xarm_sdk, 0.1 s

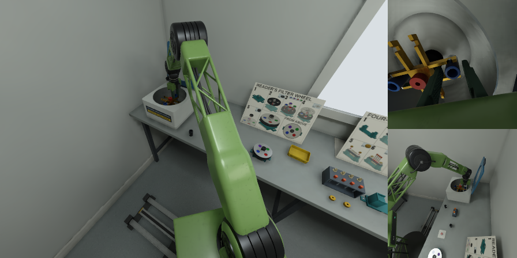R 1029 110 115, 0 0 -100, 72 -69 0, 42. Base. Head -12 46. Camera 19 178 794, 68 -14 -72, -21 -98 0
arm.set_servo_cartesian([1028.5, 110.1, 115.0, 179.9, 0.1, 46.0])
arm.set_gripper_position(345)
base.move(0.0, 0.0, 0.0)
head.move(-12.0, 46.0)

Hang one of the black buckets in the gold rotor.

arm.set_servo_cartesian([1023.0, 108.2, 142.0, 179.9, 0.1, 44.5])
base.move(0.0, 0.2, 0.0)
head.move(-11.8, 45.9)
